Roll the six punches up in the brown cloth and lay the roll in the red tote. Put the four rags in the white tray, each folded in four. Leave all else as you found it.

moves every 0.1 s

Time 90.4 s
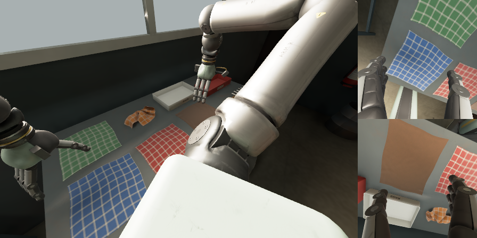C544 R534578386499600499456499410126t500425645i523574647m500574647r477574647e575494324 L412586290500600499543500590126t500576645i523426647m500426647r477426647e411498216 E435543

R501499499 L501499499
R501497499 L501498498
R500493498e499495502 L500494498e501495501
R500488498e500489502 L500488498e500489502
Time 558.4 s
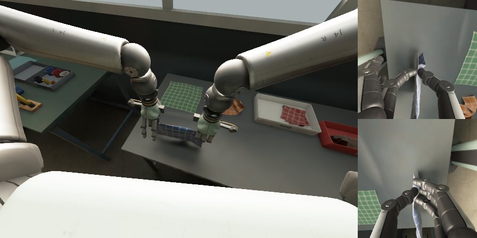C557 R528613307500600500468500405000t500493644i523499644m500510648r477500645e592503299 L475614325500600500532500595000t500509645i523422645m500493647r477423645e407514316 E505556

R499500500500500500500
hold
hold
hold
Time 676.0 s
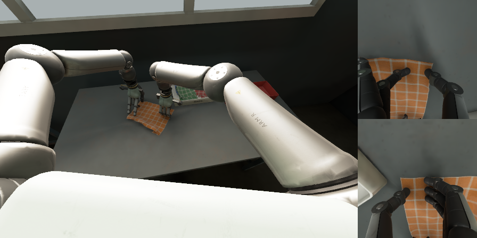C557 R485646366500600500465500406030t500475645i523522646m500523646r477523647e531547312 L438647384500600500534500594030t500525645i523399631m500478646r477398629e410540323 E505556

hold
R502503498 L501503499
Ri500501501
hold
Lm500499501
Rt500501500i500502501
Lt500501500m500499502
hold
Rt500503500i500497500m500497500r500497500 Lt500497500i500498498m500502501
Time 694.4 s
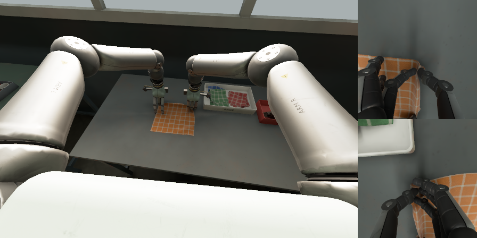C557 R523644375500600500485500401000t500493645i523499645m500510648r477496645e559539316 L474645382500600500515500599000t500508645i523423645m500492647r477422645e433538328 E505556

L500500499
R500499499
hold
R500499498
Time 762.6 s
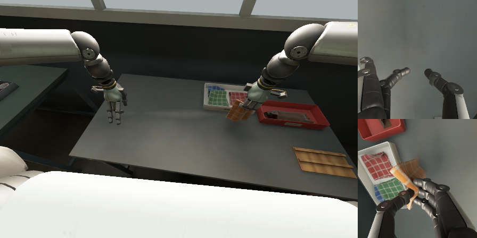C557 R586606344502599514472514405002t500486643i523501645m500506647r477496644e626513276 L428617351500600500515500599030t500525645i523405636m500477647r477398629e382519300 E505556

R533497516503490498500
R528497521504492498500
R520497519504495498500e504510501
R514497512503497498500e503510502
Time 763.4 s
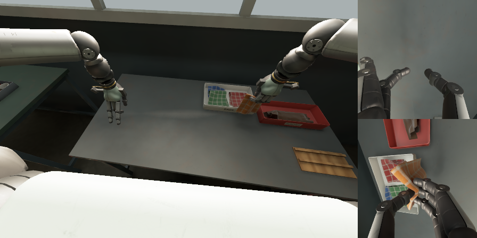C557 R600605353503598520486521403002t500486643i523501645m500506647r477496644e629516274 L428617351500600500515500599030t500525645i523405636m500477647r477398629e382519300 E505556

hold
hold
R499500499
hold
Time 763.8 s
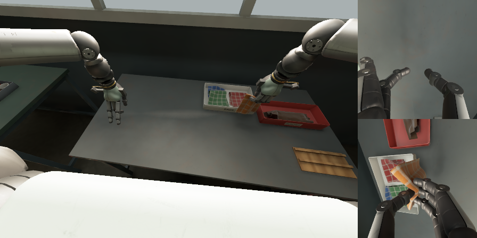C557 R600605353503598520485521403002t500486643i523501645m500506647r477496644e629516274 L428617351500600500515500599030t500525645i523405636m500477647r477398629e382519300 E505556

hold
hold
hold
hold
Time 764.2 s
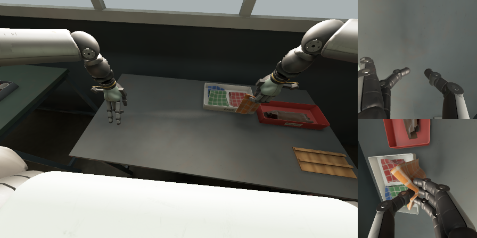C557 R599605353503598520485521403002t500486643i523501645m500506647r477496644e629517274 L428617351500600500515500599030t500525645i523405636m500477647r477398629e382519300 E505556

hold
hold
hold
hold
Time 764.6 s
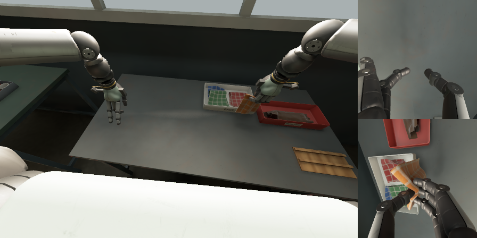C557 R599605353503598520485521403002t500486643i523501645m500506647r477496644e629517274 L428617351500600500515500599030t500525645i523405636m500477647r477398629e382519300 E505556

hold
hold
hold
hold
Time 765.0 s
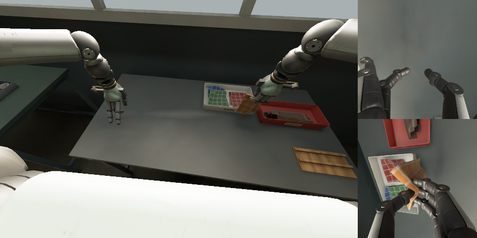C557 R599605353503598520485521403002t500486643i523501645m500506647r477496644e629517274 L428617351500600500515500599030t500525645i523405636m500477647r477398629e382519300 E505556

hold
hold
hold
hold
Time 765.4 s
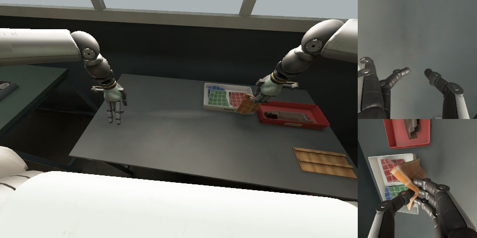C557 R599605353503598520485521403002t500486643i523501645m500506647r477496644e629517274 L428617351500600500515500599030t500525645i523405636m500477647r477398629e382519300 E505556

hold
hold
R501499507502500500500
R501500515504500500500
R501501520505500500500
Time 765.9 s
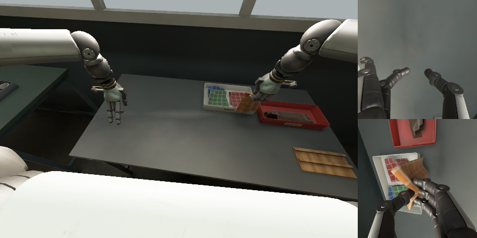C557 R600606358503597524485524404002t500486643i523501645m500506647r477496644e628517275 L428617351500600500515500599030t500525645i523405636m500477647r477398629e382519300 E505556

R502501520505500499500
R502501520505500499500
R502503520505500499500
R502506519506500499500
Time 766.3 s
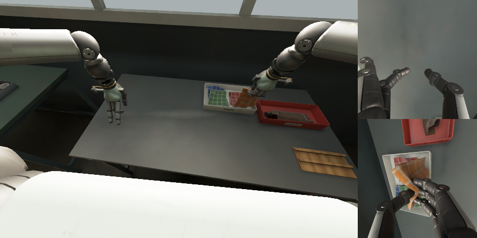C557 R601607367505595530486531406002t500486643i523501645m500506647r477496644e626518279 L428617351500600500515500599030t500525645i523405636m500477647r477398629e382519300 E505556

R503509518506500499500
R503511517506500500500
R502511516506500500500
R502512516505500499500e498514508
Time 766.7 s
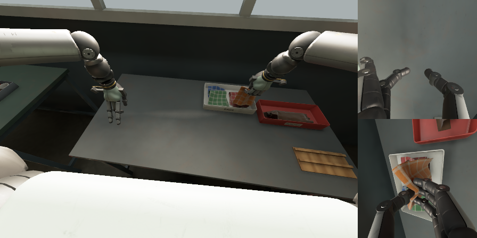C557 R602612375505592538486538409002t500486643i523501645m500506647r477496644e625522281 L428617351500600500515500599030t500525645i523405636m500477647r477398629e381519300 E505556

R502513515505500499500
R503514515504500499500
R502514515504500500500
R502514514504500500500
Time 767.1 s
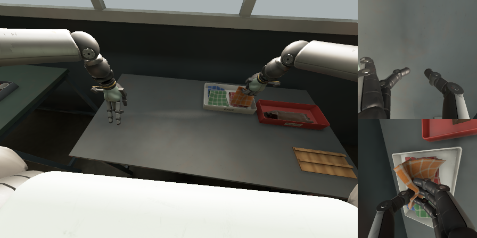C557 R603619382506590543486543411002t500486643i523501645m500506647r477496644e624527285 L428617351500600500515500599030t500525645i523405636m500477647r477398629e382519299 E505556

R502514514503500499500
R502514514503500499500
R502514515503500500500
R502515514503500500500
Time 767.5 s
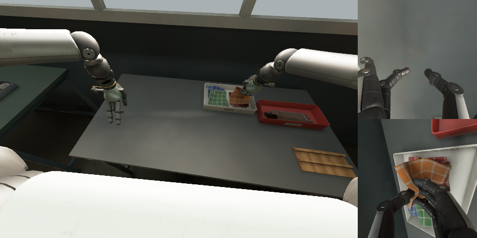C557 R604625389507588546487547413002t500486643i523501645m500506647r477496644e622532289 L428617351500600500515500599030t500525645i523405636m500477647r477398629e382519299 E505556

R502514515
R502514514502500499500
R501515514503500499500
R502515514
